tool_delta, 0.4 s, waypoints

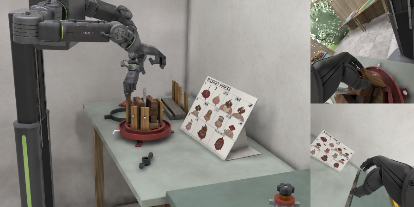R -7 398 1654, 22 96 16, 92 -26 29, 59, tips 12 4 105, 20 75 105, 6 75 106, -9 34 55, -18 33 50. L -125 649 2145, 0 100 0, 30 0 95, 21, tips 14 -16 105, 13 -62 105, 6 -37 53, -8 -36 47, -18 -35 43. Base. Camera 847, 0 31 95, 100 -1 0

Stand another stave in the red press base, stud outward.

R500500500500500500501t500500500i500500500m500500500r500500499l500500499 L495500505501500503485t501488498i501512498m500500500r500500500l500500500 B500500500
